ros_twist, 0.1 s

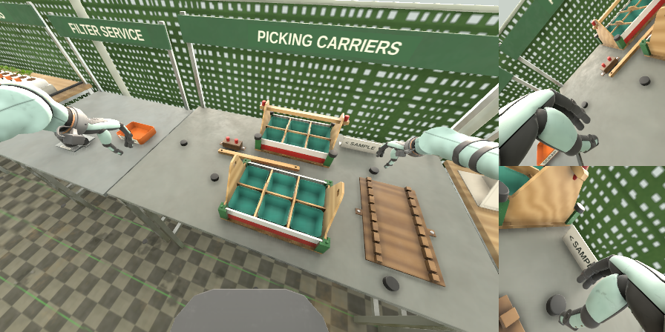R 604 -533 80, -1 1 -100, 100 -6 -1, 47, tips 13 10 105, 18 69 106, 3 69 106. L 503 360 240, 0 0 -100, -94 34 0, 18, tips 13 -24 105, 18 -55 105, 3 -54 105. Base. Head 0 42. Camera 136 0 577, 66 0 -75, 0 -100 0

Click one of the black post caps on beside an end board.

right_twist: {linear: {x: 0.006, y: -0.007, z: -0.087}, angular: {x: 0.00, y: 0.00, z: 0.00}}
right_gripper: {position: 0.047}
right_thumb: {thumb_x: 0.000, thumb_y: 0.000, thumb_z: 0.000}
right_index: {index_x: 0.000, index_y: 0.000, index_z: 0.000}
right_middle: {middle_x: 0.000, middle_y: 0.000, middle_z: 0.000}
left_twist: {linear: {x: 0.000, y: 0.000, z: 0.000}, angular: {x: 0.00, y: 0.00, z: 0.00}}
left_gripper: {position: 0.018}
left_thumb: {thumb_x: 0.000, thumb_y: 0.000, thumb_z: 0.000}
left_index: {index_x: 0.000, index_y: 0.000, index_z: 0.000}
left_middle: {middle_x: 0.000, middle_y: 0.000, middle_z: 0.000}
cmd_vel: {linear: {x: 0.000, y: 0.000}, angular: {z: 0.00}}
head: {pan: 0.00, tilt: 0.00}
